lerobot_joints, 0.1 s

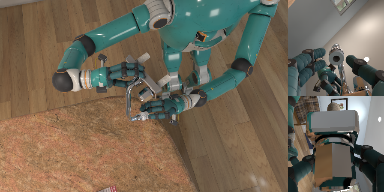R joints 20 78 44 88 -18 86 128, 393 -391 1209, 20 98 4, 1 -4 100, 43, tips 0 -31 145, 12 30 146, -12 29 146. L joints 81 -8 -41 69 -48 9 -47, 472 -382 1074, 19 -92 35, 67 38 64, 34, tips 0 26 145, 12 -25 146, -12 -25 146. Torso joints 401. Camera 752 -471 1895, -39 10 -92, 24 97 1
{"right_j1.pos": 20.0, "right_j2.pos": 78.2, "right_j3.pos": 43.8, "right_j4.pos": 88.0, "right_j5.pos": -18.5, "right_j6.pos": 85.9, "right_j7.pos": 127.9, "right_grip.pos": 34, "right_thumb_x.pos": 0.0, "right_thumb_y.pos": -31.0, "right_thumb_z.pos": 145.1, "right_index_x.pos": 11.5, "right_index_y.pos": 30.1, "right_index_z.pos": 146.3, "right_middle_x.pos": -11.5, "right_middle_y.pos": 28.7, "right_middle_z.pos": 146.4, "left_j1.pos": 80.9, "left_j2.pos": -8.1, "left_j3.pos": -41.3, "left_j4.pos": 69.2, "left_j5.pos": -48.4, "left_j6.pos": 8.6, "left_j7.pos": -47.0, "left_grip.pos": 27, "left_thumb_x.pos": 0.0, "left_thumb_y.pos": 25.7, "left_thumb_z.pos": 144.8, "left_index_x.pos": 11.5, "left_index_y.pos": -25.4, "left_index_z.pos": 146.3, "left_middle_x.pos": -11.5, "left_middle_y.pos": -25.2, "left_middle_z.pos": 146.3, "t1.pos": 400.8}

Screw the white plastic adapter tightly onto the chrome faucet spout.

{"right_j1.pos": 20.0, "right_j2.pos": 78.3, "right_j3.pos": 43.9, "right_j4.pos": 88.1, "right_j5.pos": -18.5, "right_j6.pos": 85.9, "right_j7.pos": 127.9, "right_grip.pos": 23, "right_thumb_x.pos": 0.0, "right_thumb_y.pos": 2.3, "right_thumb_z.pos": 131.7, "right_index_x.pos": 11.5, "right_index_y.pos": 3.1, "right_index_z.pos": 137.6, "right_middle_x.pos": -11.5, "right_middle_y.pos": 2.8, "right_middle_z.pos": 137.6, "left_j1.pos": 82.0, "left_j2.pos": -6.8, "left_j3.pos": -43.4, "left_j4.pos": 69.4, "left_j5.pos": -35.5, "left_j6.pos": 7.1, "left_j7.pos": -29.8, "left_grip.pos": 27, "left_thumb_x.pos": 0.0, "left_thumb_y.pos": 25.0, "left_thumb_z.pos": 144.7, "left_index_x.pos": 11.5, "left_index_y.pos": -25.8, "left_index_z.pos": 146.2, "left_middle_x.pos": -11.5, "left_middle_y.pos": -25.7, "left_middle_z.pos": 146.2, "t1.pos": 400.9}
